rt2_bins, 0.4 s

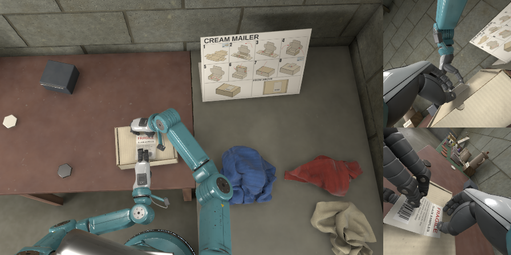R 567 35 93, 0 1 -100, 22 98 1, 30, tips 16 25 124, 22 70 125, 3 70 125. L 472 15 116, 75 13 -65, -64 -11 -76, 16, tips 15 -31 124, 21 -62 126, 4 -62 125. Base. Camera 169 -182 1384, 32 3 -95, 7 -100 0

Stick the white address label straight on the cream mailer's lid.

0 128 128 128 128 128 128 170 127 128 128 127 129 128 128 128 128 122 127 129 127 136 128 214 128 128 128 128 128 128 128 128 128 128 128 128
